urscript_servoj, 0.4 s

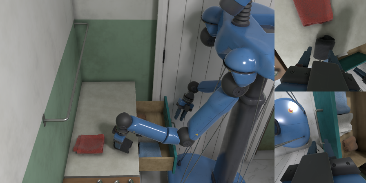R joints 11 -52 131 22 -62 -111, 203 -164 739, 36 27 -89, 93 -1 37, 28. L joints -1 22 94 19 -109 -16, 570 136 860, 9 -31 -95, -43 -87 24, 58. Torso joints 626. Base. Camera 543 1187 2014, -4 -79 -62, -100 4 2
servoj([0.1967, -0.9020, 2.2781, 0.3921, -1.0819, -1.9456]) # right
rq_move(178) # right
servoj([-0.0245, 0.3797, 1.6417, 0.3273, -1.9055, -0.2793]) # left
rq_move(98) # left
set_torso([0.626])
set_base([0.000, 0.000, 0.0000])

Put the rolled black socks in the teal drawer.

servoj([0.1965, -0.9014, 2.2790, 0.3911, -1.0837, -1.9442]) # right
servoj([0.0216, 0.4321, 1.4871, 0.4342, -1.9247, -0.2996]) # left
rq_move(90) # left
set_base([0.000, 0.000, -0.0004])
